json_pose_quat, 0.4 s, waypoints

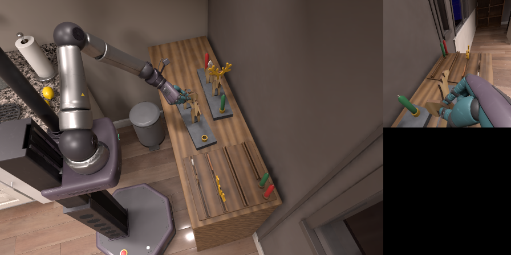R 478 290 205, 72 12 -68, 10 -99 -7, 0, tips 15 38 124, 16 54 126, 7 45 63, -10 43 56, -22 42 51. Base. Camera 364 -481 1142, 8 54 -84, 98 -21 -4
{"arm": {"position": [0.478, 0.290, 0.205], "rotation": [0.051, -0.916, -0.033, -0.397], "gripper": 0.000, "thumb": [0.015, 0.038, 0.124], "index": [0.016, 0.054, 0.126], "middle": [0.007, 0.045, 0.063], "ring": [-0.010, 0.043, 0.056], "little": [-0.022, 0.042, 0.051]}, "base": [0.000, 0.000, 0.000]}

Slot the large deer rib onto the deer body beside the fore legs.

{"arm": {"position": [0.477, 0.290, 0.194], "thumb": [0.017, 0.045, 0.122], "index": [0.018, 0.045, 0.123]}}
